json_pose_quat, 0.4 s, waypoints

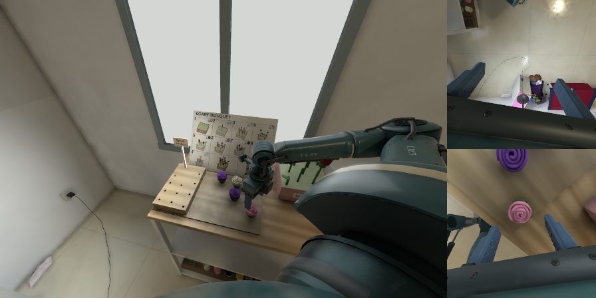R 314 -341 112, 0 0 -100, 17 -98 0, 70. L 268 337 359, 0 -1 -100, -47 88 -1, 110. Base. Head -36 37. Camera 100 -50 596, 65 -46 -60, -58 -81 0
{"right": {"position": [0.314, -0.341, 0.112], "rotation": [0.000, 0.996, 0.087, 0.000], "gripper": 0.070}, "left": {"position": [0.268, 0.337, 0.359], "rotation": [0.002, 0.245, -0.970, 0.003], "gripper": 0.110}, "base": [0.000, 0.000, 0.000], "head": [-0.621, 0.647]}

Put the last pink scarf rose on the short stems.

{"right": {"position": [0.314, -0.339, 0.050], "rotation": [0.000, 0.996, 0.092, 0.000]}}
